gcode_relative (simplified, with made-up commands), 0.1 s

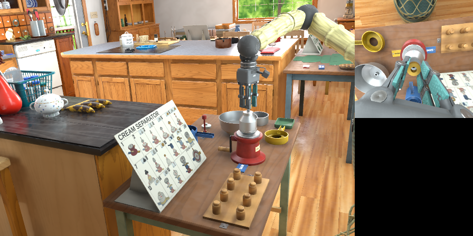R 588 -51 253, 0 0 -100, 35 94 0, 28. Base. Camera 206 1205 668, 47 -82 -34, -88 -48 -7

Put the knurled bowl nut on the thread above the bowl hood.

G91 G1 X0.0 Y0.0 Z-3.4 A0.0 B0.0 C0.0 S18.8
